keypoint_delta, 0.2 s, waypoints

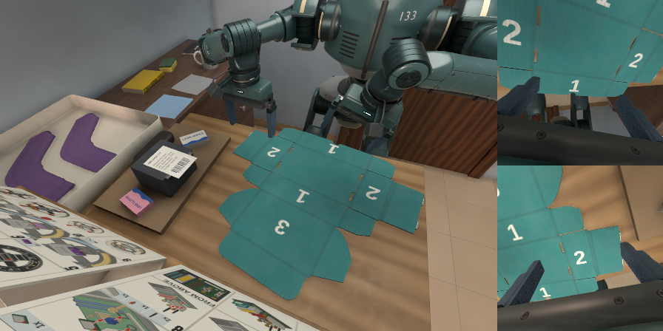R -14 384 505, 6 100 -4, -82 7 57, 110. L 218 390 458, -14 95 29, -83 -27 49, 110. Base. Camera 526, -4 73 69, 100 5 0

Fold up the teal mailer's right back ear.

R500500500 L503495490520525480510493453 B500500500
